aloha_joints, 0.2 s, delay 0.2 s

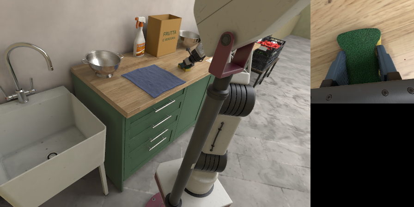R joints 23 5 26 98 50 31 102, 828 -256 1012, 57 19 -80, 28 -96 -2, 48. Camera -385 516 1639, 73 -33 -60, -33 -94 12
[0.393, 0.089, 0.457, 1.715, 0.868, 0.536, 1.781, 0.51]

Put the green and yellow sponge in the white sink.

[0.377, 0.050, 0.442, 1.749, 0.840, 0.523, 1.815, 0.50]
